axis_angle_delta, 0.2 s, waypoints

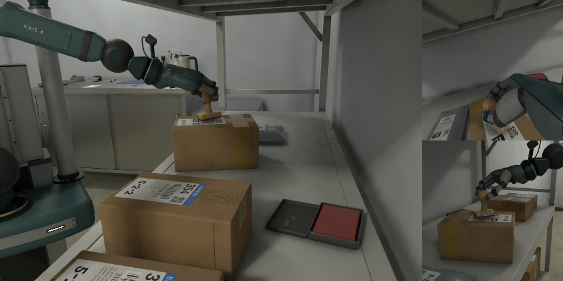R 217 501 1080, -30 76 -57, 93 36 0, 24, tips 15 28 124, 24 67 125, 7 68 125. Camera 949 78 1206, -83 49 -28, 52 85 -4

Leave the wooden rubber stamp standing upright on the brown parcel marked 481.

position: 0.0 0.0 -0.6; rotation: 0.02 -0.25 -0.97 0.8; gripper: 1.0; thumb: 0.1 1.0 -0.3; index: -0.1 -0.5 -0.1; middle: 0.0 -0.5 -0.2
